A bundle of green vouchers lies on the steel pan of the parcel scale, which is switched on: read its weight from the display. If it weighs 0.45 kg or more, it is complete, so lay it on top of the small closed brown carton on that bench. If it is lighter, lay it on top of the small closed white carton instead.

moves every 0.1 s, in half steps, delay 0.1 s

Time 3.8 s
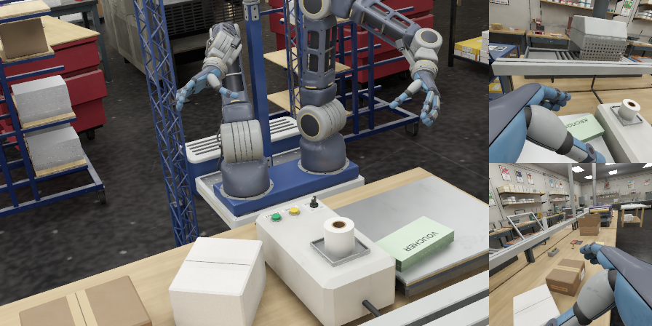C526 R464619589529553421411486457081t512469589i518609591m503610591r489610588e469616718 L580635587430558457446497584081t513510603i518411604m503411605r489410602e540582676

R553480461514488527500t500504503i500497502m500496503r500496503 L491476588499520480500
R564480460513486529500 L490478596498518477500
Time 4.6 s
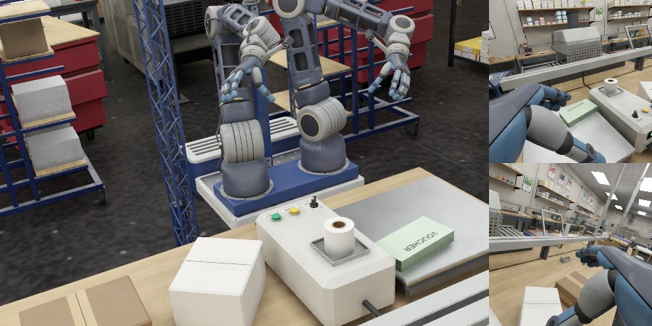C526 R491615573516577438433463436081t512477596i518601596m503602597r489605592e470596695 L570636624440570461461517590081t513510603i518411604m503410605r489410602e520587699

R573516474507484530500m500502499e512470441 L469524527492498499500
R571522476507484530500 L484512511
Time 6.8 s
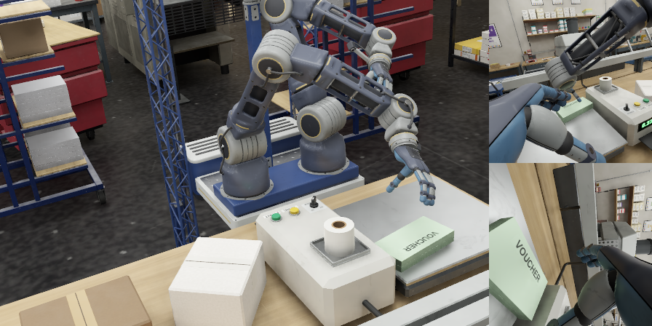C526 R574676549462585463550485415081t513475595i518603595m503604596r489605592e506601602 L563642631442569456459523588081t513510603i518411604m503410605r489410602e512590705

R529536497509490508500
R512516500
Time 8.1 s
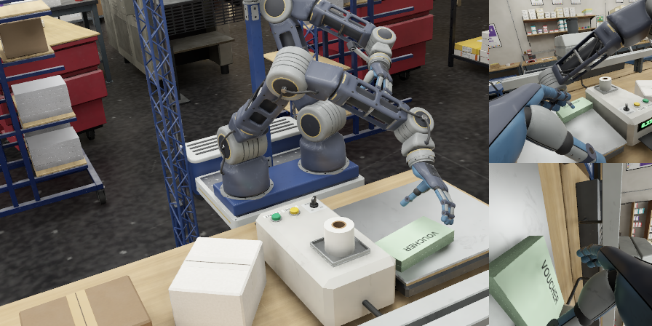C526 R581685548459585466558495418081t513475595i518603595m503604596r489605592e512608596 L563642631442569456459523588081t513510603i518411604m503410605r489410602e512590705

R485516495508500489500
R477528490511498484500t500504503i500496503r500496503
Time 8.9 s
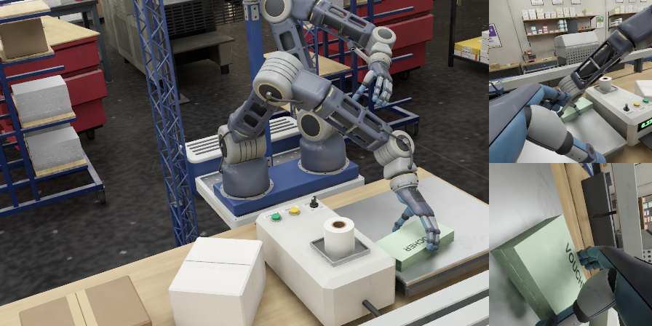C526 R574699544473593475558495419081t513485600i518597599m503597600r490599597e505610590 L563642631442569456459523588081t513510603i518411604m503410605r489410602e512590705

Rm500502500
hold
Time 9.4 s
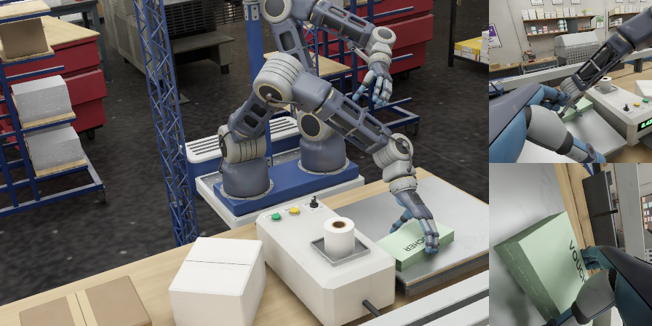C526 R574700544473593474558495419081t513480598i518599598m503599600r490599597e505610590 L563642631442569456459523588081t513510603i518411604m503410605r489410602e512590705

Rt500504502m500495503r500495503
Rm500495503r500495503
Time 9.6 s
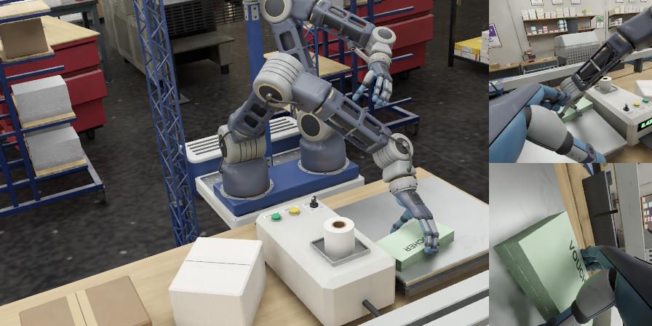C526 R574700544473593474558495419081t513483599i518599598m503596602r490596599e505610590 L563642631442569456459523588081t513510603i518411604m503410605r489410602e512590705

Rt500501501m500496503r500495503
Rt500499500m501500500r500499500
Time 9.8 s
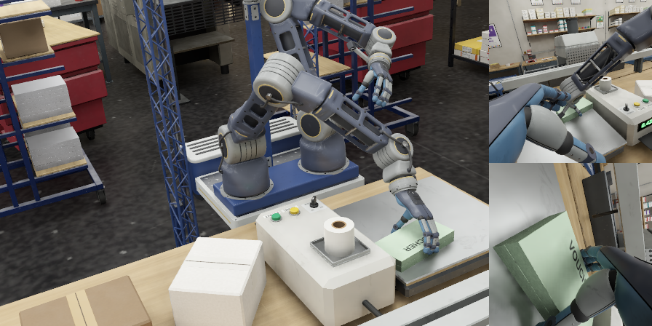C526 R574700544473593474558495419081t513485600i518599598m503593604r490593601e505610590 L563642631442569456459523588081t513510603i518411604m503410605r489410602e512590705

Rt500506502i500494503m500498500r500497501
Rt501524505i500484506m500491501r500495501
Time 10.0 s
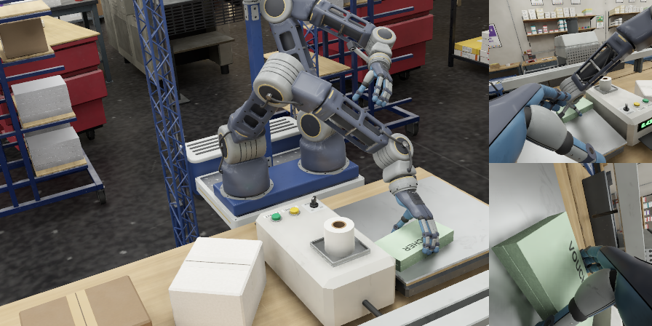C526 R574700544473593474558495419081t512485601i518599598m503592605r490592601e505610590 L563642631442569456459523588081t513510603i518411604m503410605r489410602e512590705

Rt502543502i499474507m500484502r500494502
R498500502t502544500i499474506m500483502r500492502
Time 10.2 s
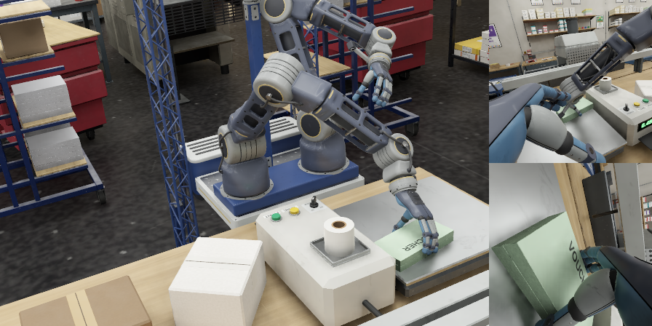C526 R574700544473593474558495419081t512489602i518595600m504591604r490591601e505610590 L563642631442569456459523588081t513510603i518411604m503410605r489410602e512590705

Rm500483501r500492502
R498506500r500491502
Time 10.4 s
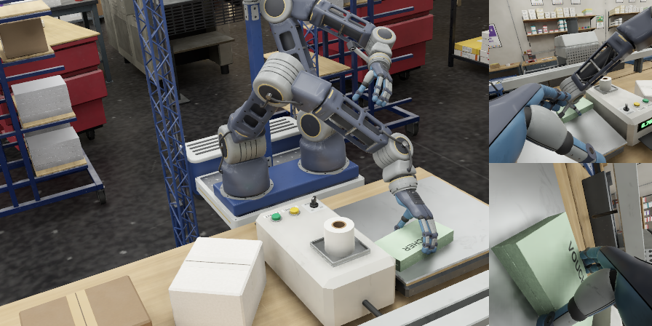C526 R574700544473593474558495419081t512492603i517593601m504590605r489591602e504610590 L563642631442569456459523588081t513510603i518411604m503410605r489410602e512590705

Rr500490502
R498506502t502541499
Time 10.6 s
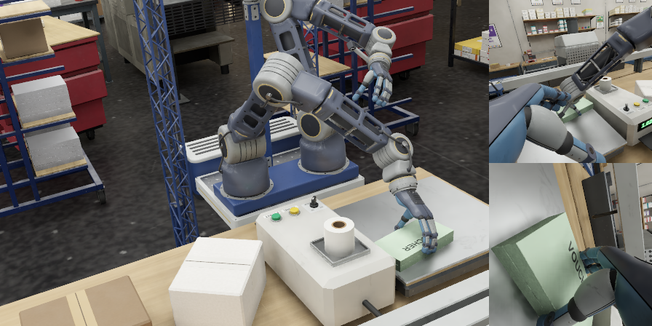C526 R574700544473593474558494419081t512492603i517592601m503589605r489590602e504610590 L563642631442569456459523588081t513510603i518411604m503410605r489410602e512590705

hold
hold
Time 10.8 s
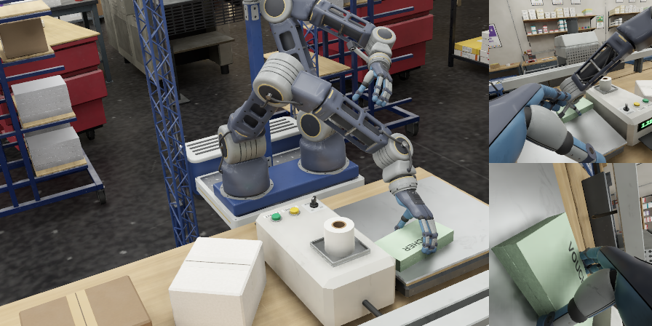C526 R574700544473593474558494419081t512492603i517592601m503589605r489590602e504610590 L563642631442569456459523588081t513510603i518411604m503410605r489410602e512590705

hold
hold
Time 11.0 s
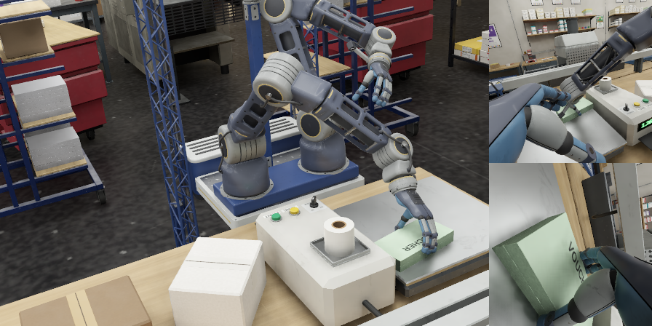C526 R574700544473593474559494419081t512493603i516593601m503590605r489590602e504610590 L563642631442569456459523588081t513510603i518411604m503410605r489410602e512590705

Ri501476505r501491502
hold
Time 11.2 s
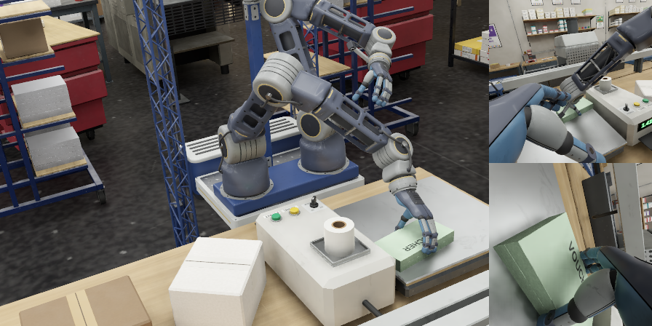C526 R574700544473593474559495419081t512493603i516594601m503591605r489591601e504610590 L563642631442569456459523588081t513510603i518411604m503410605r489410602e512590705

Rt501539498i501474505m501480501
R498506500
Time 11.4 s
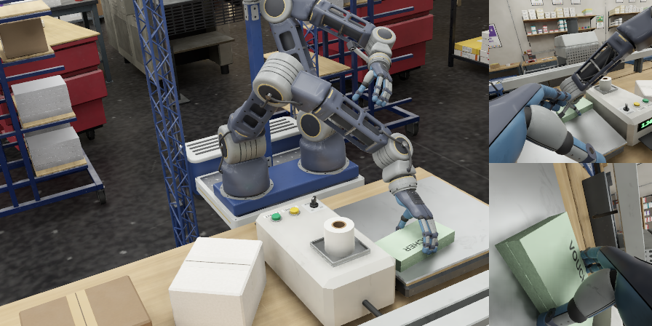C526 R574700544473593475558495419081t513494604i516595600m503592604r489593601e504610590 L563642631442569456459523588081t513510603i518411604m503410605r489410602e512590705

hold
R498504500
R498496500t499537498i501474506r501488503e497504495
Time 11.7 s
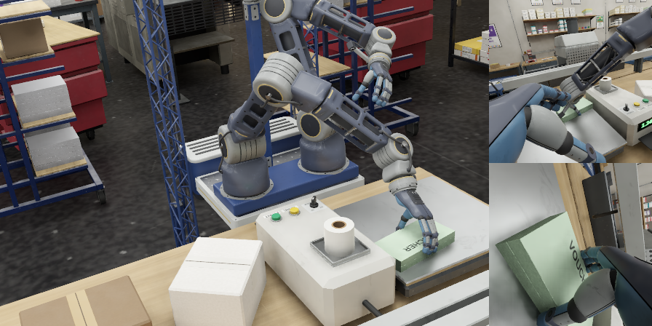C526 R574700544473593475558495419081t513495604i516595600m503592604r489593601e504610590 L563642631442569456459523588081t513510603i518411604m503410605r489410602e512590705

R498484502
R498462502
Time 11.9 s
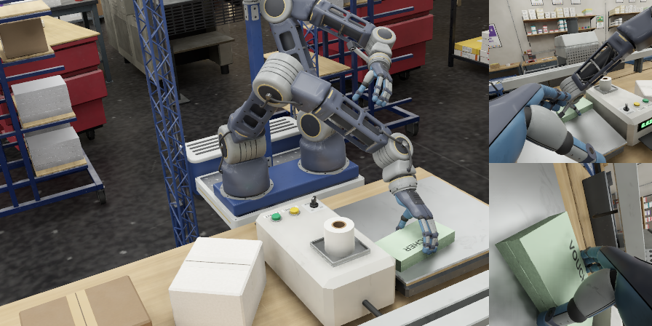C526 R574700544473593475558495419081t514495604i517595600m504592604r489593601e504610590 L563642631442568456459523588081t513510603i518411604m503410605r489410602e512590705

R500442502
R502428502
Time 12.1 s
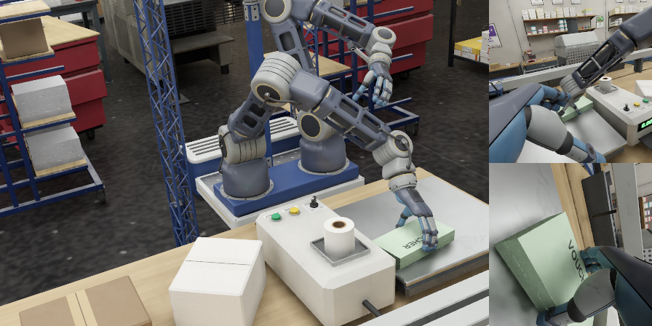C526 R573695544473593475558495419081t514495604i517595600m504592604r489593601e502607592 L563642631442569456459523588081t513510603i518411604m503410605r489410602e512591706

R500426500
R498442502
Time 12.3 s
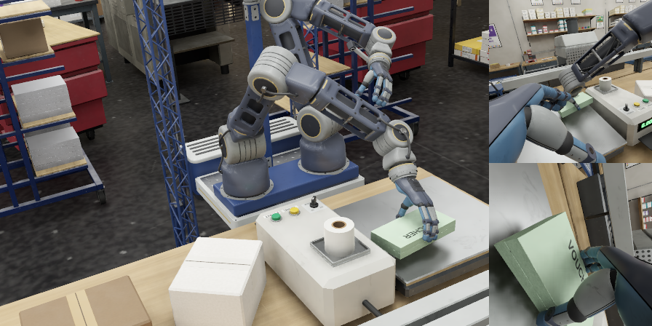C526 R574689544473593475558495419081t514495604i517595600m504592604r489593601e501605594 L563642631442569456459523588081t513510603i518411604m503410605r489410602e512591706

R500462502t496537498i501474506r500487503
R500480502
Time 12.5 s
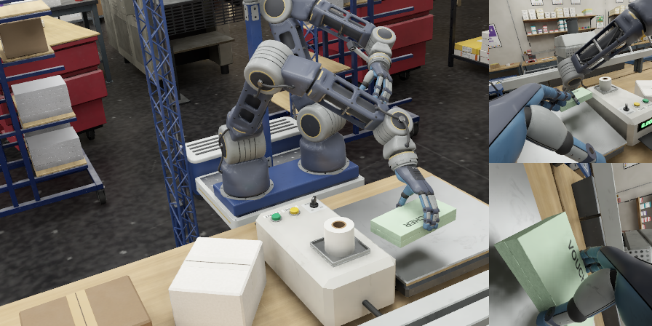C526 R573683544473593474558495419081t514495604i517595600m504592604r489593601e499603596 L563642631442569456459523588081t513510603i518411604m503410605r489410602e512591706

hold
hold
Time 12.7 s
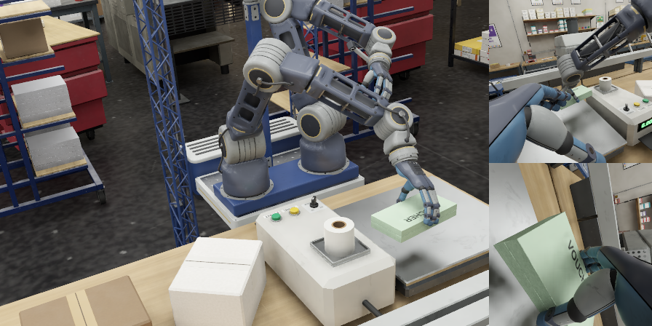C526 R574681544473593474558495419081t513495604i517595600m504592604r489593601e499602597 L563642631442569456459523588081t513510603i518411604m503410605r489410602e512590706

R494484501
R488470500
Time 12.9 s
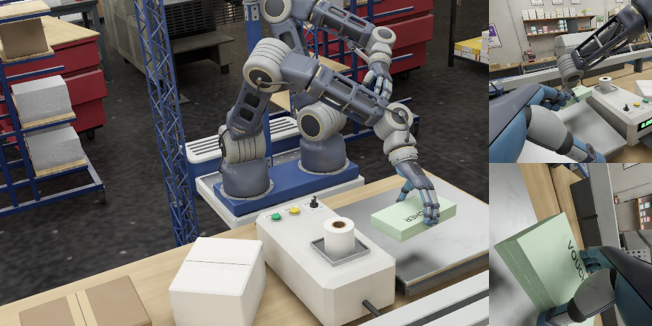C526 R574681544473593474558495419081t513495604i518595600m504592604r489593601e499602597 L563642631442569456459523588081t513510603i518411604m503410605r489410602e512591706

R480446499500496500500e469482513
R472426495500494500500t496536498m500478501
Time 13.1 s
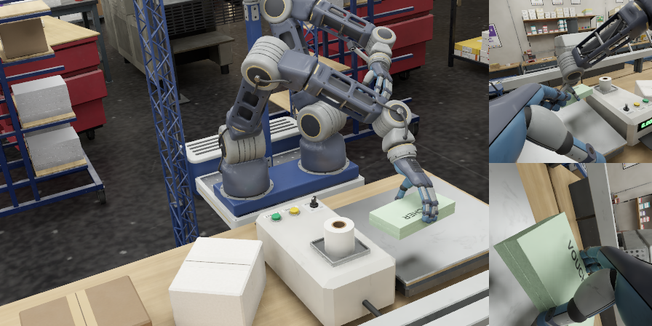C526 R572678544473593474558495419081t513495604i518595600m504592604r489593601e498601598 L563642631442569456459523588081t513510603i518411604m503410605r489410602e512591706

R465412494500494500500
R462408496500492500500
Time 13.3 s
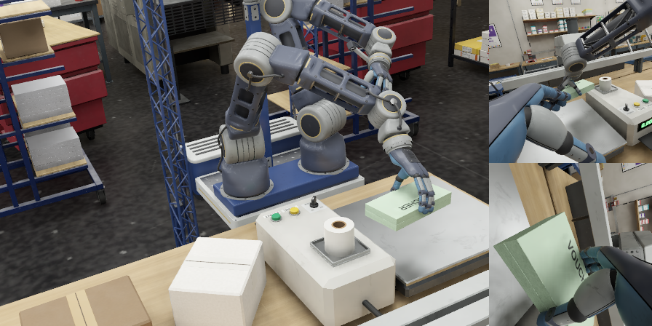C526 R569671543473593474560495420081t513495604i518595600m504592604r489593601e493598600 L563642631442568456459523588081t513510603i518411604m503410605r489410602e512591706

R451420491500490500500
R437440489500488500500
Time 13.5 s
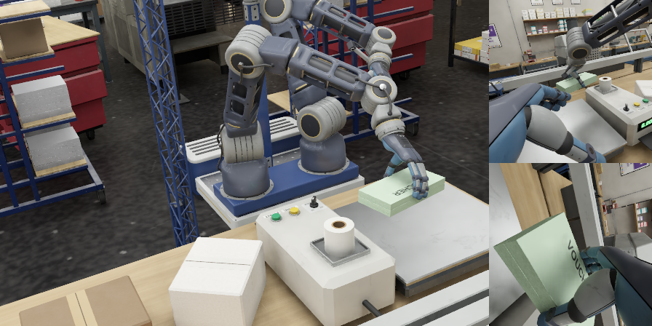C526 R565661542474593473562495422081t513495604i518595600m503592604r489593601e488594605 L563642631442568456459523588081t513510603i518411604m503410605r489410602e512591706

R419464486500486500500t496535498r501486503e440474544
R407480486500484500500e436478544
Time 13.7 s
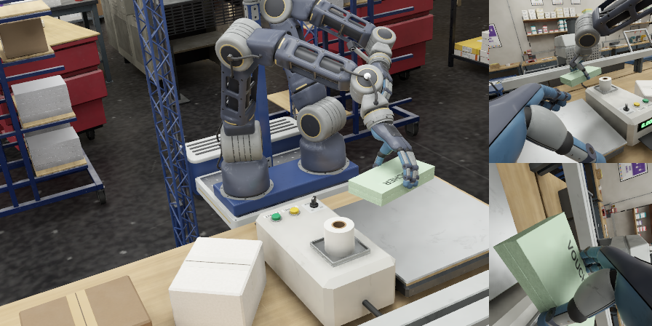C526 R558654541475593472566495425081t513495604i518595600m503592604r489593601e482591611 L563642631442568456459523588081t513510603i518411604m503410605r489410602e512591705

R401490485502482500500e440484544
R401494483502482500500e451486546
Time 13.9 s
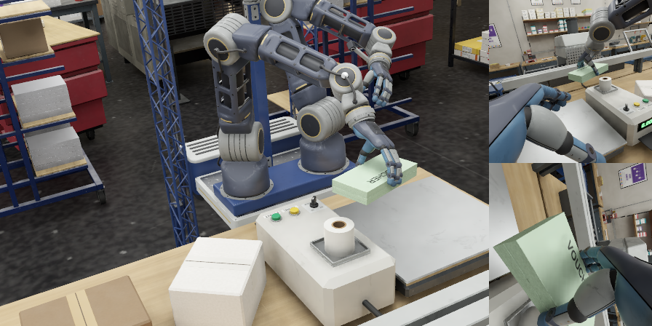C526 R546652539478593470572495431081t512495604i518595600m503592604r490593601e472588618 L563642631442569456459523588081t513510603i518411604m503410605r489410602e512590705

R400498481500482500500e454490541
R398498482500480500500e443498525
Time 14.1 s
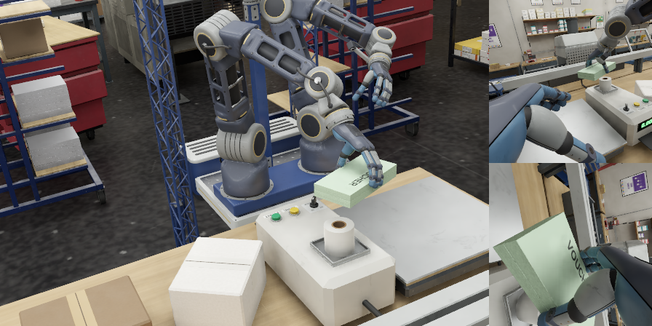C526 R535652537480593469577496436081t512495604i518595600m503592604r490593601e467586623 L563642631442568456459523588081t513510603i518411604m503410605r489410602e512590705

R396498482502480500500e418512504
R396498480502482500500
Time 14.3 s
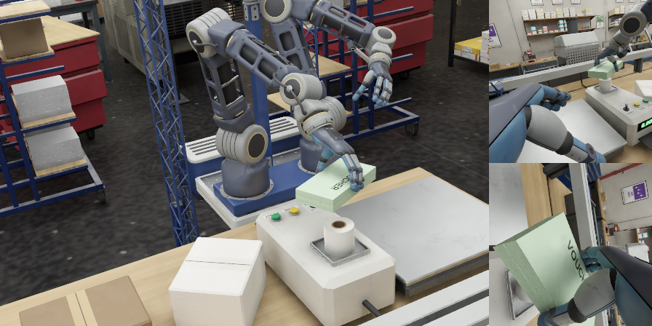C526 R524652535482593468581496442081t512495604i518595600m503592604r490593601e458587624 L563642631442568456459523588081t513510603i518411604m503410605r489410602e512590705

R398502480500482500500
R403510483500482500500
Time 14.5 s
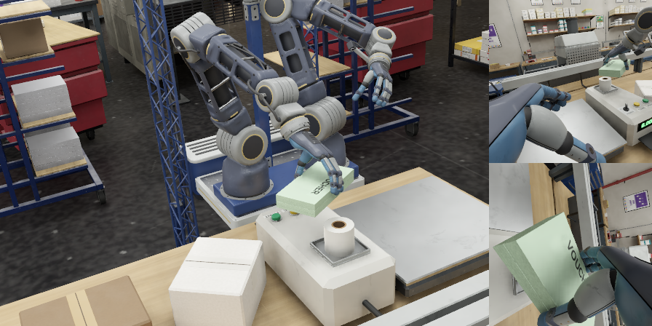C526 R515652533484593468584496446081t512495604i518595600m503592604r490593601e452589623 L563642631442568456459523588081t513510603i518411604m503410605r489410602e512590705

R411520487500484500500
R417528486500484500500t495534498i501473506m501478501r501485504
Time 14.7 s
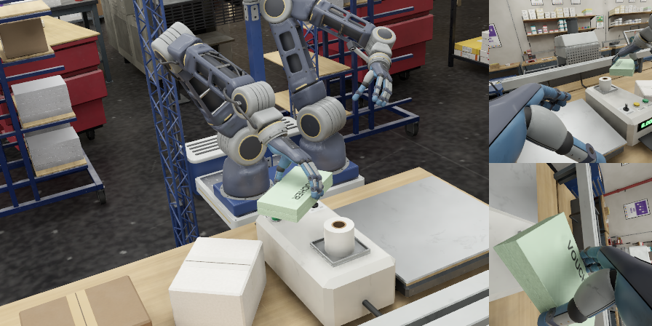C526 R505654531487593467588496453081t512495604i518595600m503592604r490593601e440594621 L563642631442568456459523588081t513510603i518411604m503410605r489410602e512590705

R419534486502484500500
R419536486500486500500
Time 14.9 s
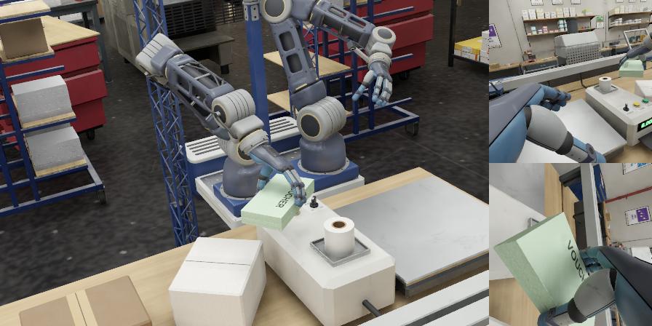C526 R496657529489593466591496458081t512495604i518595600m504592604r490593601e430600619 L563642631442569456459523588081t513510603i518411604m503410605r489410602e512590705

R419536486500486500500r500482504
R421536486502484500500
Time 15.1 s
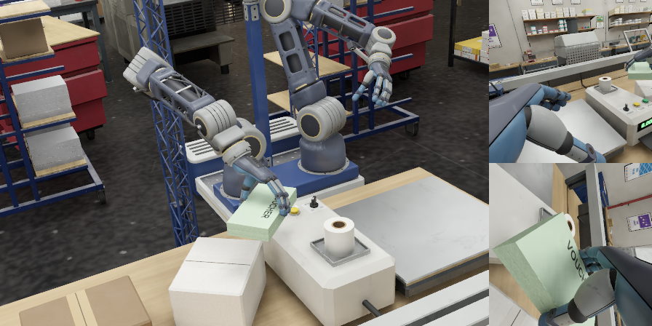C526 R487662528491594466593495463081t511495604i518594600m504592604r490593601e421607618 L563642631442569456459523588081t513510603i518411604m503410605r489410602e512590705

R421536488502484500500
R423536489500486500500t498534498
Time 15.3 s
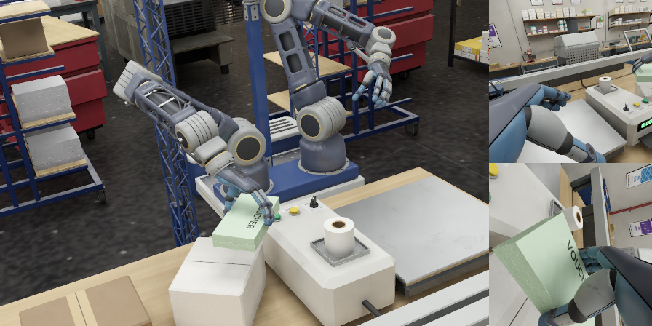C526 R478666526493594466595496469081t511495604i519594600m504592604r490593601e414615616 L563642631442569456459523588081t513510603i518411604m503410605r489410602e512590705

R433536488500488500500
R447540491500490500500
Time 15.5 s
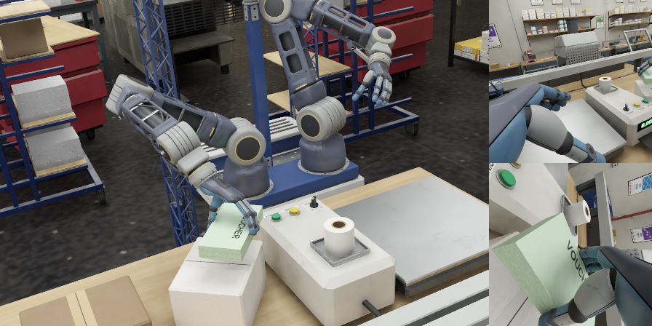C526 R469670524495594466597496475081t511495604i518594600m504592604r490593601e408623616 L563642631442569456459523588081t513510603i518411604m503410605r489410602e512590705

R466542496500494500500
R482540499
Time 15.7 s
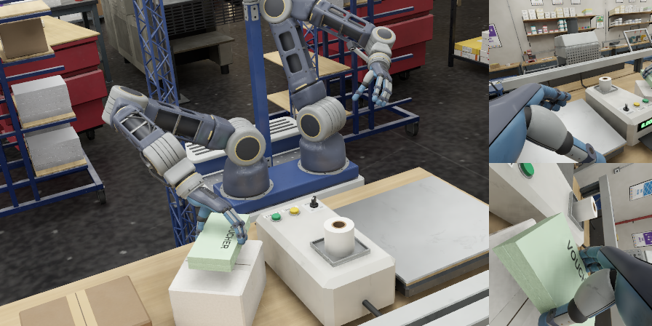C526 R463675523497594466598496479081t511495604i518594600m504592604r490593601e404629615 L563642631442569456459523588081t513510603i518411604m503410605r489410602e512590706

R494534501e489524496
R500524502t499533499i499473506r500481504e490520496
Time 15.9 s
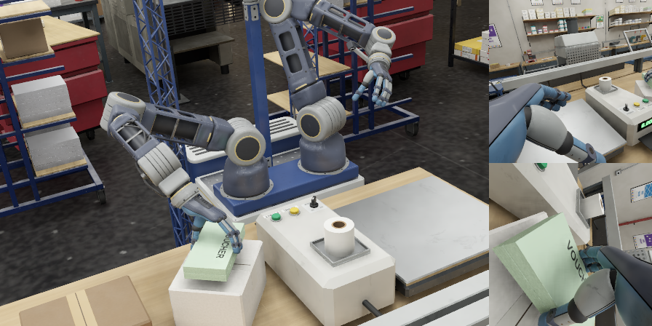C526 R461680523497594466598496480081t511495604i518594600m504592604r490593601e402632615 L563642631442569456459523588081t513510603i518411604m503410605r489410602e512590706

R501514504e496510497
R501506504e500502500
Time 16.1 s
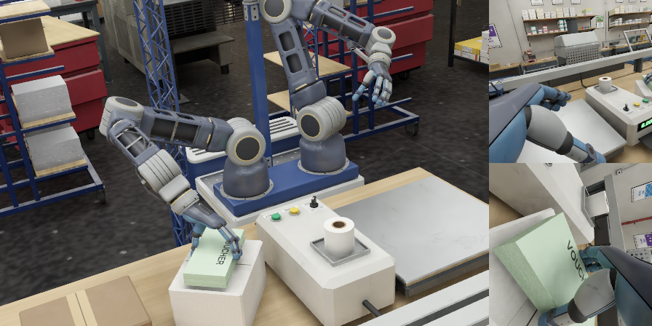C526 R461684523497594466598496480081t512495604i518594600m504592604r490593601e401635614 L563642631442569456459523588081t513510603i518411604m503410605r489410602e512590706

hold
R500500502
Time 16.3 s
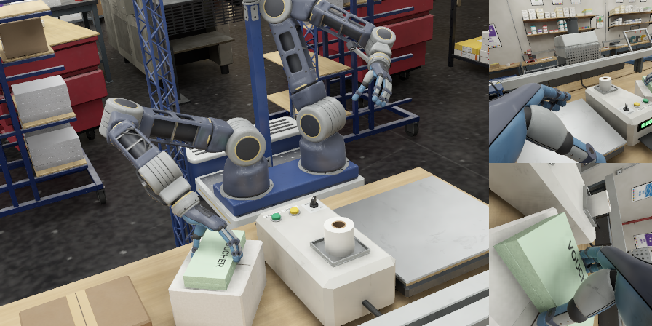C526 R461685523497594465598495480081t513494604i517595600m504592605r489592602e401635614 L563642631442569456459523588081t513510603i518411604m503410605r489410602e512591706

R500500502
hold
R500502502t497527501i501478506m501482502r500489503
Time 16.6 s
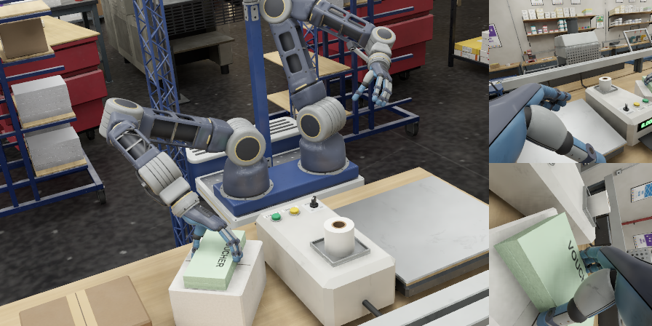C526 R461685523498594465598495480081t513494604i517595600m504592605r489592602e401635614 L563642631442569456459523588081t513510603i518411604m503410605r489410602e512591706

Rt499510501i500492503m500493501r500495502
Rt500499500i500501500m500501500r500501500
Rt500497500i500502498m500503498r500503498
Rt500495499i500503497m500504497r500504497
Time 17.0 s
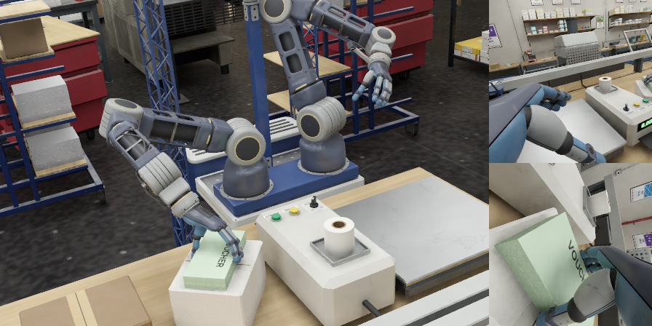C526 R461685523498594465598495480081t514493604i517598599m503594604r489594601e401635614 L563642631442569456459523588081t513510603i518411604m503410605r489410602e512591706

Rt500488495i501511491m500509492r501511492
R502498502500498500500t500485491i501513490m500509493r501508494
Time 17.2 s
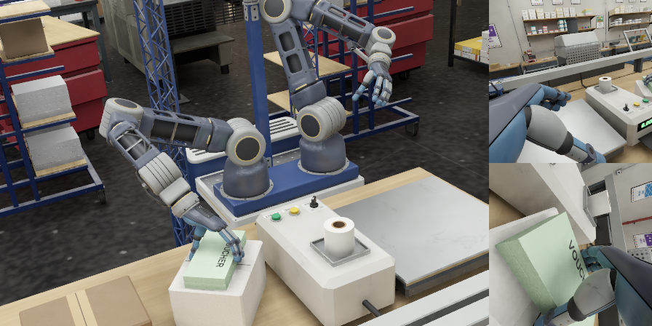C526 R461685523497594466598495480081t513488603i517599597m503596603r489596600e401635614 L563642631442569456459523588081t513510603i518411604m503410605r489410602e512591706

Rt498487492i501509494m500504497r500503497
Rt497496497i500499502
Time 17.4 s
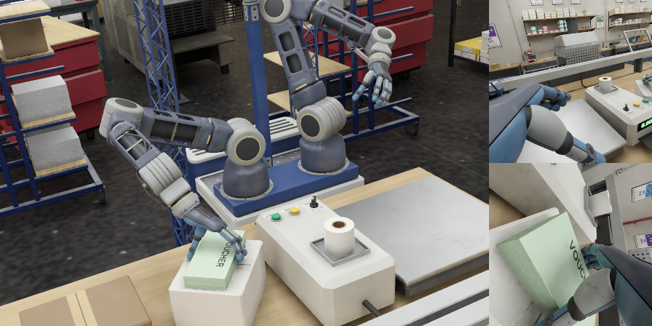C526 R461685523498594466598495480081t513478598i517609590m503603597r490603594e401635614 L563642631442569456459523588081t513510603i518411604m503410605r489410602e512591706

Rt500501500i500493506m500498502r500498501
Ri500490507
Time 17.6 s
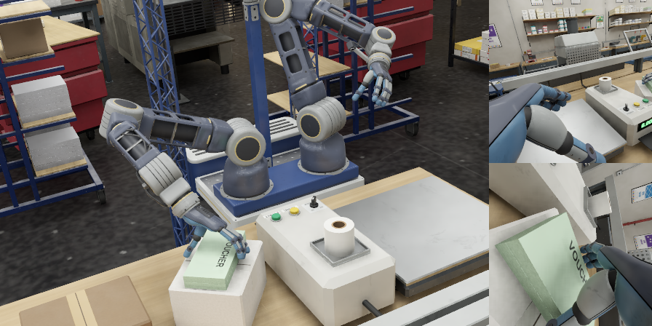C526 R461685523498594466598495480081t512475595i518610590m503602597r489602595e401635614 L563642631442569456459523588081t513510603i518411604m503410605r489410602e512591706

Ri500493505
hold
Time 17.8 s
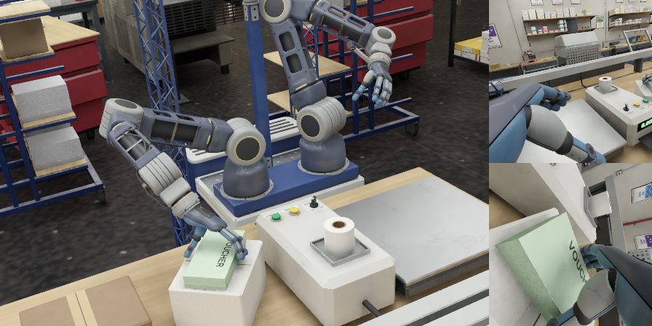C526 R461685523498594466598495480081t513477596i517603595m503601599r489601595e401635614 L563642631442569456459523588081t513510603i518411604m503410605r489410602e512591706

hold
hold
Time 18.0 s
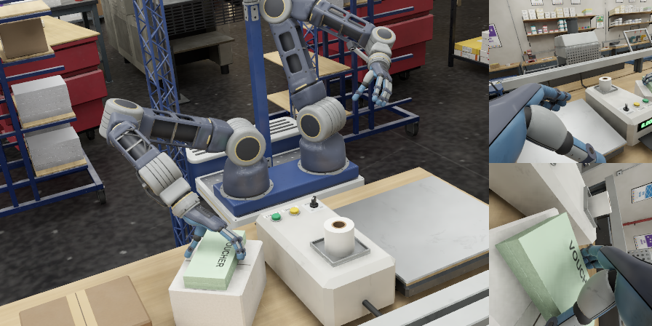C526 R461685523498594466598495480081t513478597i517601597m503601599r490601595e401635614 L563642631442569456459523588081t513510603i518411604m503410605r489410602e512591706

R499490504
R501478508
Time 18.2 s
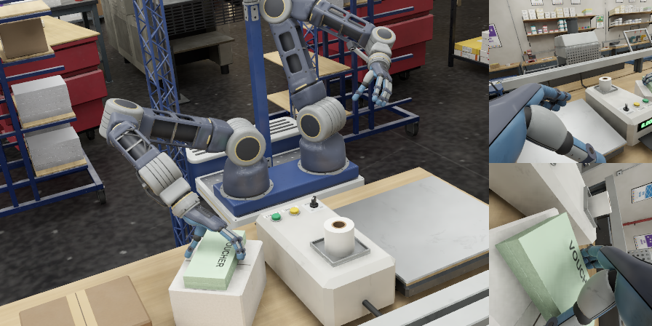C526 R461685523498594466598495480081t513478597i517600597m503601599r490601595e401635614 L563642631442569456459523588081t513510603i518411604m503410605r489410602e512591706

R501460518
R501444531
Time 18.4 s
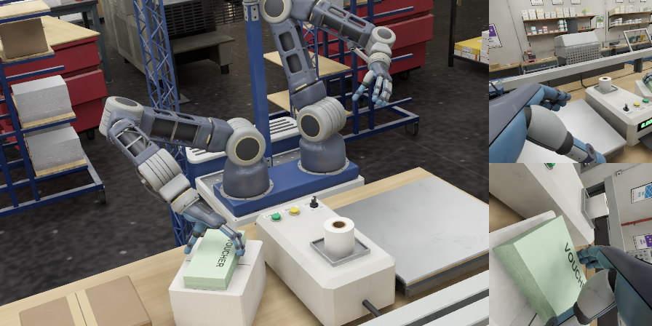C526 R461682524497594466598495480081t513478597i517600597m503601599r490601595e401634615 L563642631442569456459523588081t513510603i518411604m503410605r489410602e512591706

R502434545
R503430555
